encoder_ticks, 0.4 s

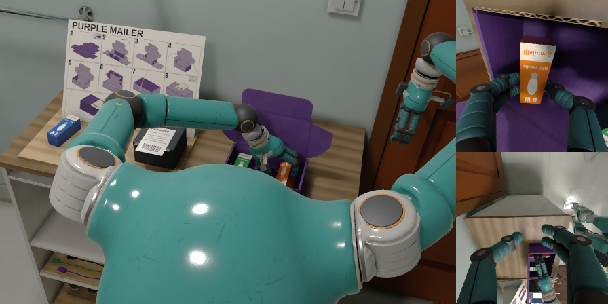R joints 106 68 -95 72 115 -80 -156, 560 -322 224, -1 12 -99, -100 2 1, 30, tips 0 -24 145, 12 23 147, -12 23 147. L joints 82 32 -80 78 80 -43 -24, 549 -60 42, 22 -50 -84, 1 86 -50, 33, tips 0 26 145, 12 -24 146, -12 -25 146. Torso joints 470. Base. Camera -521 -92 995, 75 13 -64, 21 -98 4
3253,2827,963,2871,3360,1133,268,30,0,-24,145,12,23,147,-12,23,147,2986,2415,1138,2941,2960,1557,1776,33,0,26,145,12,-24,146,-12,-25,146,470,0,0,2048

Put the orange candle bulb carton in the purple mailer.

3252,2827,963,2870,3360,1133,268,30,0,-25,145,12,23,147,-12,23,147,2986,2415,1138,2941,2960,1557,1776,42,0,31,145,12,-30,147,-12,-31,147,470,0,0,2048
